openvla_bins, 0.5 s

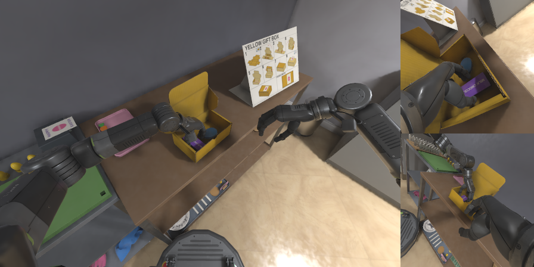R 235 6 543, -30 66 68, -91 -42 1, 41, tips 15 19 125, 21 74 126, 4 75 125, -12 74 122, -27 77 110. L -23 26 685, 0 64 77, -71 54 -45, 50, tips 15 -14 125, 24 -79 126, 6 -79 126, -10 -41 64, -22 -40 59. Base. Head 0 49. Camera 1395, 0 -63 -77

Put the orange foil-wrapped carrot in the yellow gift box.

128 128 128 128 128 128 109 128 128 128 128 128 128 128 128 128 128 128 128 128 128 128 119 97 70 128 128 128 135 128 128 128 128 128 128 128 128 128 128 129 130 129 129 129 128 128 128 128 128
